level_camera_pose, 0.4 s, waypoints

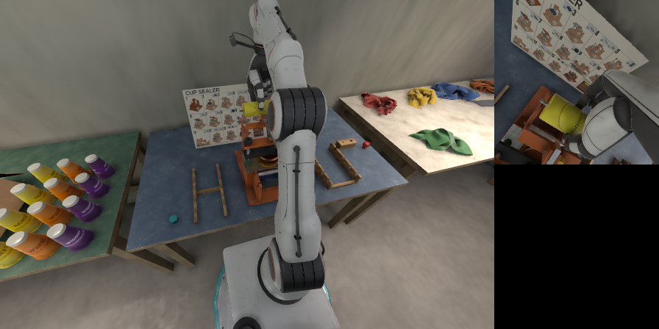R 49 385 646, 15 81 -57, -19 59 78, 32, tips 21 30 176, 22 103 178, 9 64 89, -14 61 80, -31 59 72. Base. Head -15 50. Camera 658, 0 77 64, 100 0 0
R512596411515581443481559578032t500500500i500500500m500500500r500500500l500500500 B500500500 E500500

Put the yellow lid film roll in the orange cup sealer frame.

R513603409514581443481559578016t502521495i503478495m500499501l501500500
